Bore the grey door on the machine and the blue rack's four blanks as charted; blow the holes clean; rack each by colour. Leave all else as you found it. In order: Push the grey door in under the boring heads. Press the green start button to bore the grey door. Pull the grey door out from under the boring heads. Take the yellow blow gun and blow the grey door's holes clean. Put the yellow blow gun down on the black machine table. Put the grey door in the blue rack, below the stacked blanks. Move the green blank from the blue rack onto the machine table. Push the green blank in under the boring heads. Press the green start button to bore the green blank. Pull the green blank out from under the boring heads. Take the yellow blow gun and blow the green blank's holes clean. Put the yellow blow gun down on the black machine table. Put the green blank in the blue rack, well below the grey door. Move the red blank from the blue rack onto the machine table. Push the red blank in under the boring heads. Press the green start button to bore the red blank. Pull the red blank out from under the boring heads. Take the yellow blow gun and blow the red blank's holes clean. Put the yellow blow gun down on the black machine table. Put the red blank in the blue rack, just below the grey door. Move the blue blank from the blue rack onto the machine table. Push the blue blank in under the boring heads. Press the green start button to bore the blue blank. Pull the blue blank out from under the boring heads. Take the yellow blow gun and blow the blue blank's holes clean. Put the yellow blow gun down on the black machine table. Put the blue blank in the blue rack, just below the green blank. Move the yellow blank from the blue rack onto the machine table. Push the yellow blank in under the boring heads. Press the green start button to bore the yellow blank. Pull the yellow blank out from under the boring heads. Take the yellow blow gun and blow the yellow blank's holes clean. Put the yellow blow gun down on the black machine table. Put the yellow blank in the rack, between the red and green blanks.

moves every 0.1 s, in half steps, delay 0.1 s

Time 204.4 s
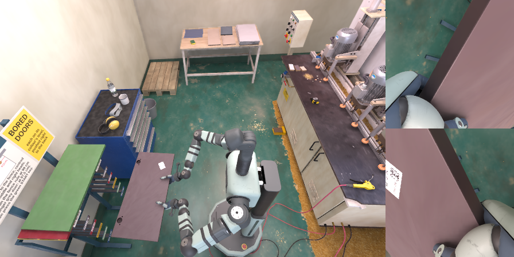C550 R414830411401485492485599504012t513530602i517555605m503555604r491554601e490780471 L410828367405484526517401501012t512474603i518449606m503449605r489450601e472778294

Rt502521490r500492497 B539501502
R500492500 B542501502
B546501503
B549502503
B551502503
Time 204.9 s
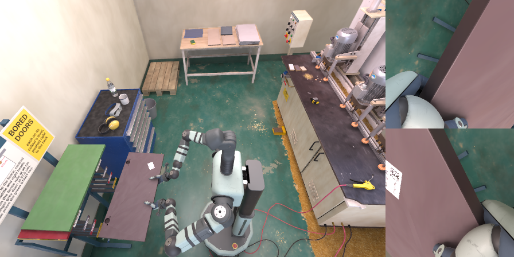C550 R394829411402485491484599504012t513530602i517555605m503555604r490554601e467780472 L391828367405483526517402501012t512474603i518449606m502449605r489450601e451778294

B553501503
B554501503
B555502503
L502492502 B554502503
B554501503
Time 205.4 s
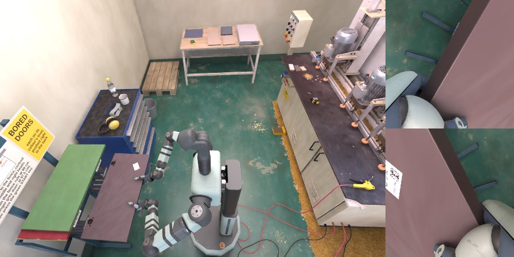C550 R362829411402485490484599504012t513530602i517555605m503555604r490554601e437780472 L360828367404484524517402501012t512474603i518449606m502449605r489450601e423778295

B553501503
B551502503
B550502503
Lt503469485i498533480m502518490r501506498 B547501503
B544501503
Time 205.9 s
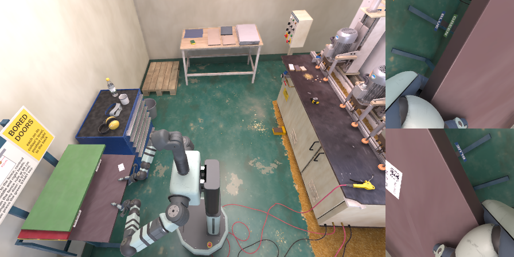C550 R335829411402485489484599504012t513530602i517555605m503555604r490554601e407780473 L334828367404484523517402501012t512474603i518449606m502449605r489450601e395778295

B542501502
Lm498516492 B538501502
B534501502
B529501502
Lm505520489 B524501501
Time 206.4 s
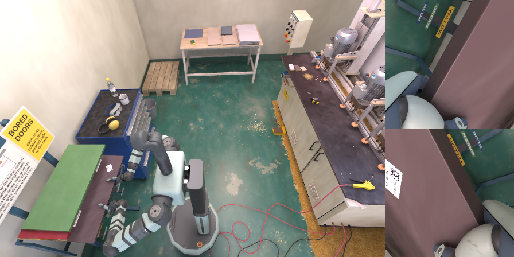C550 R310830410402485488484599504012t513530602i517555605m503555604r490554601e384780473 L309828366404484522517401501012t512474603i518449606m499449605r489450601e373778295

B519501501
B514500501
Rr500493497 L504490500m502518490 B509500501
hold
Lm501517491
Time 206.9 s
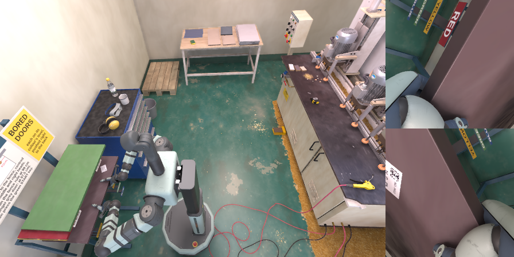C550 R300829410402485488484599504012t513530602i517555605m503555604r490554601e374780473 L299828366404484522517401501012t512474603i518449606m503449605r489450601e364778295

hold
hold
Lm504519489
hold
hold
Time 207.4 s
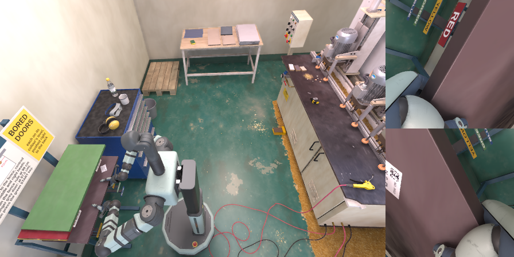C550 R301829410402485488484599504012t513530602i517555605m503555604r490554600e374780473 L299828366404483522517402502012t512474603i517449606m500449605r489450601e364778295

Lm502518490
Ri499470484r500494498
hold
R504492500500500500500 L504492500500500500500m500517492
R498494500500500502500 L498494500500500502500
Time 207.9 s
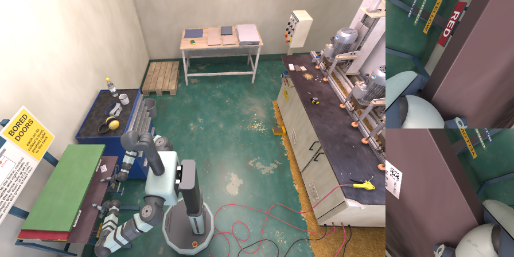C550 R301829410402485488484599504012t513530602i518555605m503555604r489554600e374780473 L299828366404484522517401501012t512474603i518449606m504449605r489450601e364778295

R490494498498500510500 L490494500504500508500m498515493
R474492497495498514500 L474494499505500512500m496514493
R460494498493498514500 L460498500505502512500m497515492
R448498500 L448500502m500517491
R440502500 L440502502
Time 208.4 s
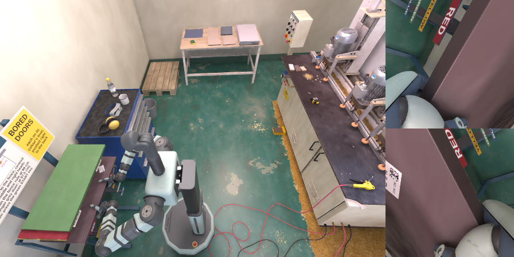C550 R295830410402484488484599503012t513530602i518555605m503555604r489554601e373780471 L294829366404483522518402500012t512474603i518449606m504449605r489450601e364779297

R440502502498498510500 L442504504
R446500502 L448502504
R458496500 L458498502m501518490
R470494501 L470496501
R478494501 L480496501
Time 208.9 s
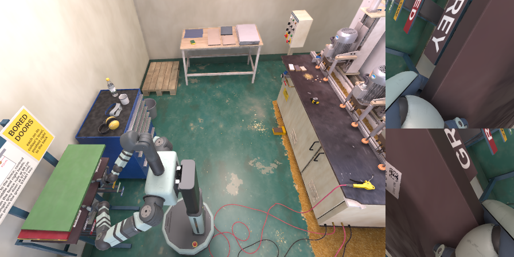C550 R280833410402483487483598503012t513530602i518555605m504555604r489554601e369782463 L278832366404482522518402501012t512474603i518449606m503449605r489450601e361781304

R482496501 L484496501t503469485m500517491
R486496501496500506500 L486496501504500502500
R488496500496500502500 L488494502502500500500
R490498500496500502500 L488494500502500498500m505519489
R490498500496500500500 L488494500502500498500
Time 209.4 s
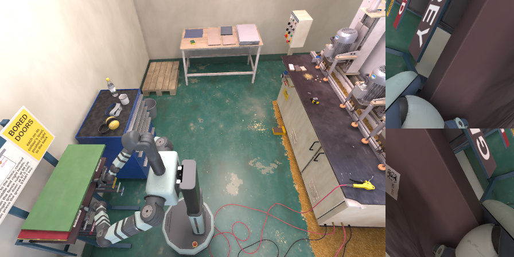C550 R274834410402485487485599502012t513529602i518554605m504554604r489554600e368782459 L273833367404484522516401501012t512474603i518450606m499450605r489450601e360782307

L488494500502500500500
L490494500
Rt502524489m500486493r501495499 Lt503468484m502517491
hold
R492498500t502519492i499477489m501489495r501496499 L490498500t502473489i498527486m501514493r501504499
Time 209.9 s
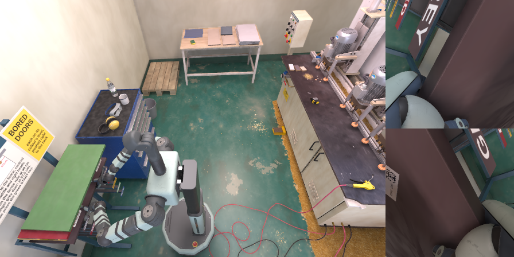C550 R274835410402488488487599501012t512528602i518553605m503553604r489553600e368782459 L273833367403487522513401500012t512475604i518450605m503451604r489451601e360781308

R494498500t501508498i499491497m501496498r500498499 L492498500t501489497i499511496m499506497r500502499
Rt500499500i501500500m501500500r499500500 L492498500502500502500t500501500i500499500m499500500r500499500
R496498500498498504500i501500500m501500500r499500500 L494498500
R498500500t500499500i501500500m501500500r500500499 L498498500t500501500m499500500
R500500502500500502500t500499500r500500499 L504500500502502502500t500501500i500501499m500501499r500500499
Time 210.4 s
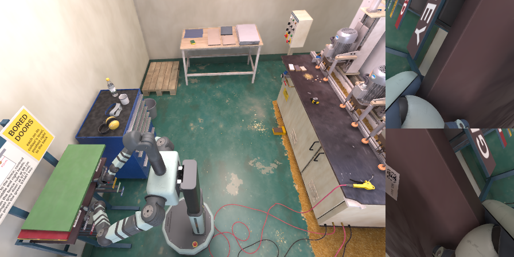C550 R274834410402488487487599501016t512527602i518556605m503556604r489555601e367782459 L272833367403487522513401500016t512476604i518447606m503447605r489448601e360781308

R504500502500500500500t500497500i500500499m500501499r500501499 L506500498502502500500t500503500i500500499m500500499r500499499
R506500500t500492501i499505500m499505500r500506501 L510500498500500498500t500506500i500495499m500496499r500495500
R508500500500500498500t501487502i499508500m499509501r501511501 L512500498t501510500i499491498m500491499r500491501
R516500501t501487502i499508500r501509501 L518500499500500498500t501511501i499489499m501488500r501488501
R524502501i500504500m500503501r500504501 L524502497t501505501i500494500m501493501r501492501
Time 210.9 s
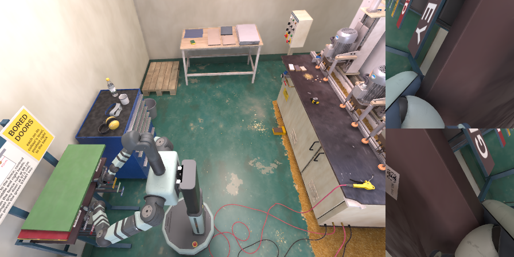C550 R274834410401488488488599500030t512519603i518561605m503562604r489562601e368782460 L273832367403488522512401499028t512482604i518441605m502442604r489443601e360781307

R538504500t500499500r500500501 L538500498t500500501
R554504498i500499500 L552500498t500498500
R564504497500500498500r500499500 L562498497
R570504497 L566498497
R568502497 L566500497
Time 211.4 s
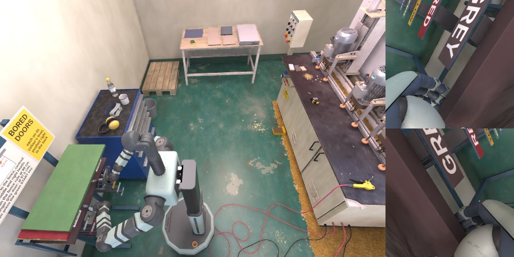C550 R285834410401489488489599500039t513513604i517565605m503565605r489566602e370782466 L284833366403489522511401499039t513486604i518435605m503435605r490435602e362781301

R562500497 L560500498
R546500498 L546500498
R532500499 L532498497
R516498499 L516498499
hold
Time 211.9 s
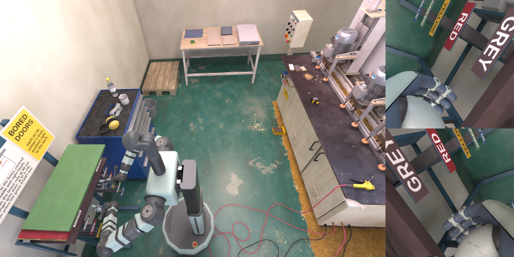C550 R299835409401489488489599500039t513513604i517565605m503565605r489565602e373782471 L298833365403489522511401499038t513486604i518435605m503435605r490435602e365780295

hold
hold
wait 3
L502496502
hold
hold
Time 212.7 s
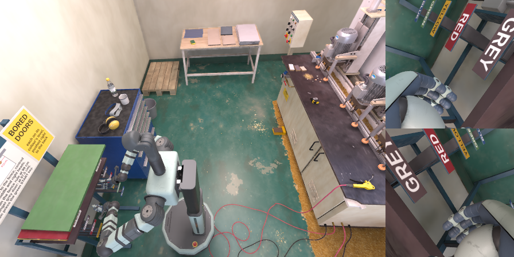C550 R300835409401489488489599500039t513513604i517565605m503565605r489565602e373782471 L298833366403489522511401499038t513486604i518435605m503435605r490435602e365780295

hold
B497499500
B486498500
B470495500
R512494502 B457493501
B450491501
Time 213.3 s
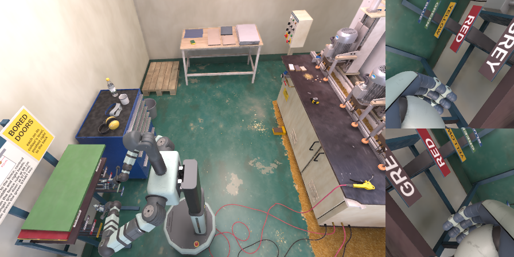C550 R304836409401490488490599500039t513513604i517565605m503565605r489565602e380782472 L303834366403490522510401499038t513486604i518435605m503435605r490435602e371780296

B451492501
B457493501
B471495500
B488498500
hold
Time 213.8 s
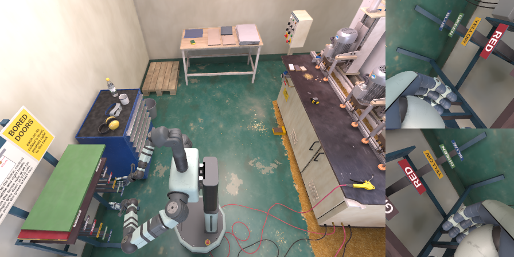C550 R330834412401489487488599500039t513513604i517565605m503565605r489565602e403782475 L329832369403489522512401499038t513486604i518435605m503435605r490435602e395780299

hold
hold
hold
hold
hold
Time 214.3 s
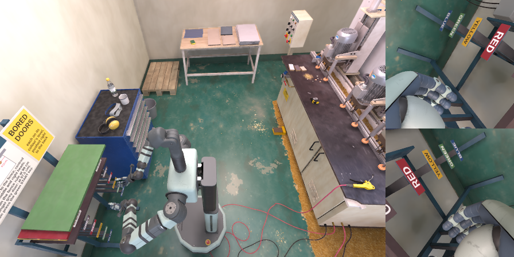C550 R329835412401489487489599500039t513513604i517565605m503565605r489565602e403782475 L328833368403489522511401499038t513486604i518435605m503435605r490435602e395780299

hold
hold
hold
R500482500t500501500i500499500m500498500r500499500 L498482500t500499500i500501500m500502500r500502500
R498460500500500498500t500503500m500499500r500498500 L494462500500500498500t500497500m500501500
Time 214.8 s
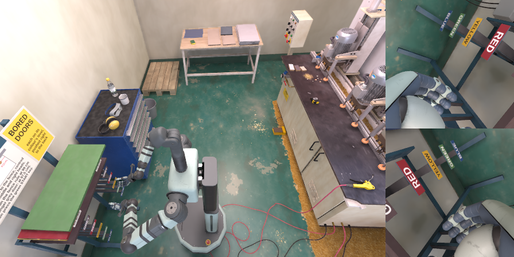C550 R330835412401489487489599500039t513513604i517565605m503565605r489565602e403782475 L328833369403489522511401499038t513486604i518435605m503435605r490435602e395780299

R490430502500502496500t501514498i500493499m500496499 L484436499500502498500t501486498i500507499m500504499
R484408501500502496500t500502500i500499500m500499500 L478414499500502496500t500499500i500502500m500501500
R478390501500502494500t500508499i500495499m500497499 L472396499500502494500t500491498i500505499m500504499
R478386501500502492500t499495501i500502501m500501500 L472392499498502492500t499506501i500498501m500499501
R480388501500500492500 L474392499498500492500
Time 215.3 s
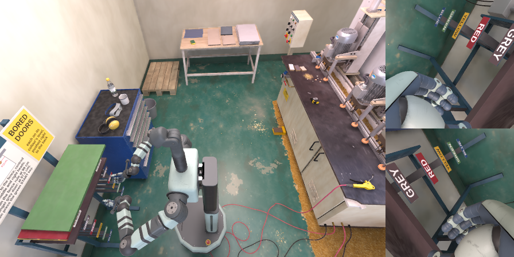C550 R326815412401492488492600500028t513520604i517561605m503562605r489563602e403778477 L323814369403492523508400499028t513479604i518439605m503438605r490436602e395776296

R484396503500500490500 L480398499498500490500m500498500
R490424504500500490500 L488424500498500492500
R494450502 L494450502498498494500
R498474500 L496474500
hold
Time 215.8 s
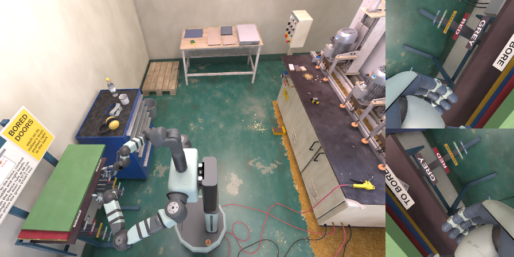C550 R321792413401499488499600500033t512517604i517562606m503562605r489563602e398769471 L318792368403500523500400500034t512484605i518438606m503437605r490436602e390765301

hold
hold
R496498502500502496500 L498498502500500498500
R488496504500502494500 L488498504500500496500
R476494505498500490500 L474496507500500492500
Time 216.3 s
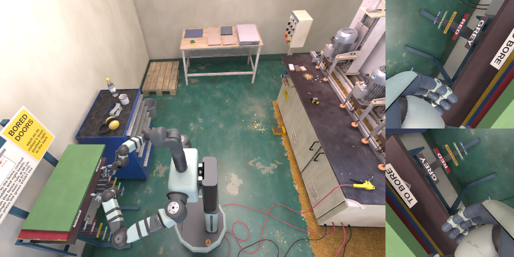C550 R320791413401501489501600500033t512517604i517562606m503562605r489563602e397768470 L317791369403501523499400500034t512484605i518438606m503437605r490436602e390764302

R468496507498502488500 L464498511498500488500
R462496506501502486500 L462498510499500486500
R462496506500502488500 L462496510499498486500
R468496505498502492500 L466496507500498492500
R476496505500500494500 L474498503500500496500
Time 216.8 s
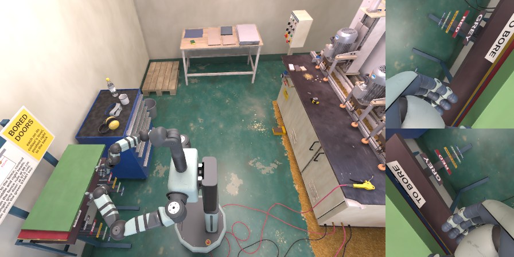C550 R309791415401512491513599499033t512517604i517562606m503563605r489563602e394763464 L306791371403512522488401501034t512484605i518438606m503437605r490436602e387760311

R482496503 L480498501
R484496499500500500500 L486498501
R490498500 L490498502
R494498502 L494498500
hold
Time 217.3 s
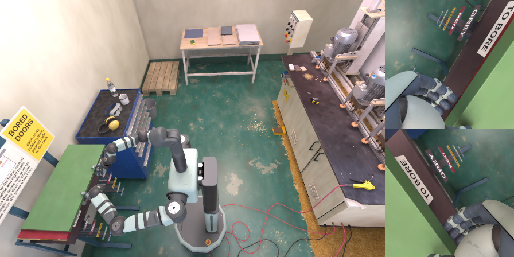C550 R304790415401514491515599499033t512517604i517562606m503563605r489563602e393761461 L301791372403513522487401501035t512484605i518437606m503437605r490436602e385759315

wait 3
Li500502500
R504500500 L502498500i500502499
Li500503499
hold
R504498500
Li500503500
Rt500502500i500497499m500499500r500498500 Lt500498500i500501500m500501500r500502500
Rt500505500i500494499m500496500r500495500 Lt500494500i500499500m500504500r500505500
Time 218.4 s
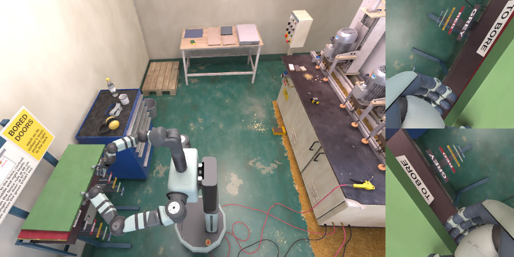C550 R304791415401514491515599499033t512517604i517562606m503563605r489563602e393761461 L300791372403513522487401501035t512484605i518436605m503437605r490436602e385759315

Ri500495500r500495500 Lr500505500
Rt500505500i500496500m500496500r500495500 Lt500498500m500499500r500506500
Rt500504500i500496500m500496500r500495500 Lt501490497i500506499m500502499r500502500
Rt500504500i500497500m500496500r500495500 Lt503475491i499515497m500507498
Rt500504500i500501500m500496500r500501500 Lt505462482i499524494m501512497
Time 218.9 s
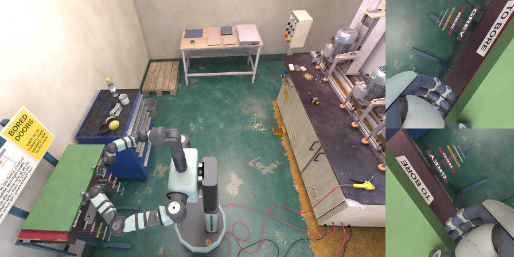C550 R304791415401514491515599499022t513523604i517556605m503557605r489557602e393761461 L301791372403513522487401501031t512480605i518436605m503438605r490443602e385759315

Rt500504500m500501500r500501500 Lt505460479i499524493m501514495
Rt500504500m500501500 Lt505461479i500523493m501517494
Rt500504500 Lt505461479i500524492m500519493r500502500
Rt500504500 L500502500500500500500
Rt500501500i500499500r500499499
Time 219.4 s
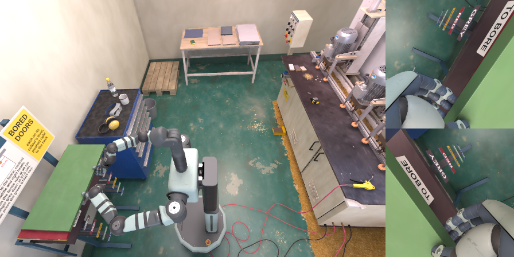C550 R304791415401514491514599499017t513528605i517558605m503558605r489558603e392761461 L301790372403514522486401501026t512477604i517439605m503437606r490443602e385759316

Rt502516494i500490498m500494498r500496499
Rt504531484i500481494m501489496r501494498
Rt506539474i499476490m501486494r501493498
Rr501493498
Rt506538475i498476489m500486494
hold
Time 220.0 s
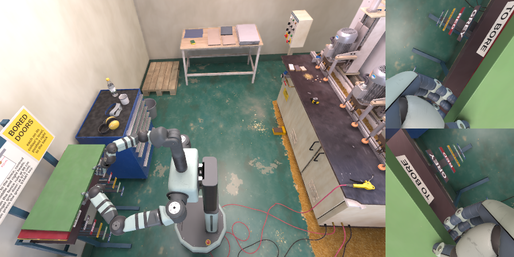C550 R304790415401514491514599499012t513532604i520555605m504556605r490557602e392761460 L301790372403514522486401501026t512477604i517440605m503437606r490444602e385758316

hold
hold
hold
hold
hold
Lm501519492
hold
hold
hold
hold
hold
Rt506538475i504475489r500493498
Lt505461479
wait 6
